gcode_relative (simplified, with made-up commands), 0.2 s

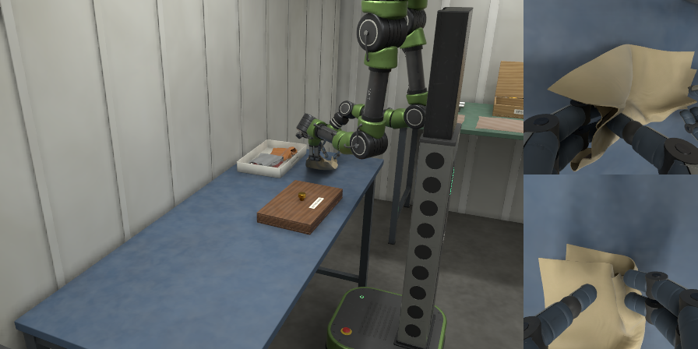R 381 -283 902, 1 0 -100, -98 -20 -1, 24, tips 0 -21 146, 12 20 146, -12 19 146. L 394 -116 946, 1 -34 -94, 2 -94 34, 0, tips 0 4 142, 12 -7 146, -12 -7 145. Base. Camera -255 1823 1690, 40 -84 -38, -90 -43 -1

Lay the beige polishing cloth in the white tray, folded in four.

T1 G91 G1 X0.0 Y1.1 Z-7.3 A0.0 B0.0 C0.0 S24.2
